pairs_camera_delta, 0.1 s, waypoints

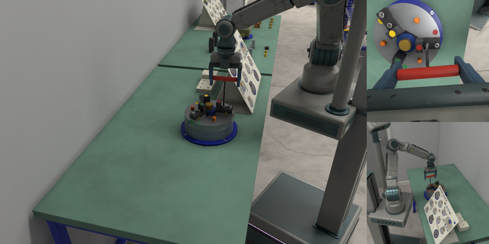R 164 -156 1322, 4 84 54, 98 8 -20, 95. Base. Camera 1679, -4 -84 -55

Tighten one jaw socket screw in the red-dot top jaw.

position x=+0 y=+0 z=+0 rotation rx=+0.6 ry=+12.3 rz=+8.4 grip=-10 | base forward=+0 left=+0 turn_left=+0.0
